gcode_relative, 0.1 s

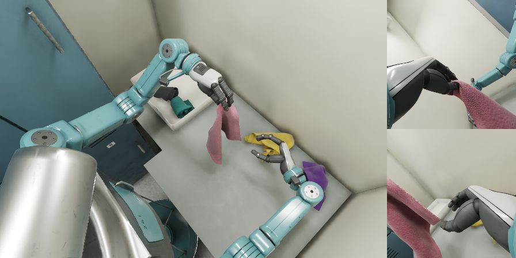R 579 -79 994, -41 89 -21, 91 41 0, 42, tips 15 19 124, 21 75 125, 4 75 125. L 514 41 1196, 8 -70 -71, -8 70 -71, 0, tips 18 -42 124, 23 -56 126, 5 -51 126. Base. Camera 258 -181 1744, 23 37 -90, 76 -64 -7

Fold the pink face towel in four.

T1 G91 G1 X0.7 Y4.3 Z2.2 A0.2 B-0.1 C1.1 S42.0
